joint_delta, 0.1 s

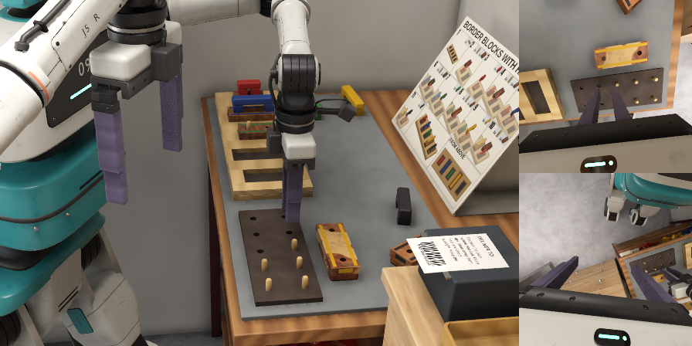R joints 111 40 -67 112 121 -115 82, 334 -164 1154, 0 0 -100, 0 100 0, 128. L joints 97 45 -102 113 -88 82 96, 413 181 901, -1 1 -100, 48 -88 -1, 26. Torso joints 356. Base. Camera 735 -833 1591, -31 81 -50, 93 36 2

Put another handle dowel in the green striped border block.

R500500500500500501500500 L482452502457489485507500 B500500500
